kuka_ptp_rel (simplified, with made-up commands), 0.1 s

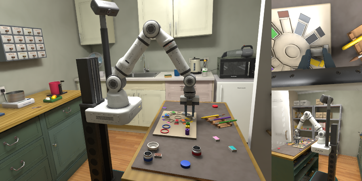R joints -6 34 117 5 29 -90, 524 57 52, 0 4 -100, 100 3 0, 30. Torso joints 560. Base. Camera 586 -1019 486, -35 91 -24, 94 34 -7

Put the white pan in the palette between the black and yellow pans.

PTP_REL {A1 -0.61, A2 0.06, A3 0.03, A4 -2.09, A5 -0.08, A6 2.39}
GRIP(27.0)
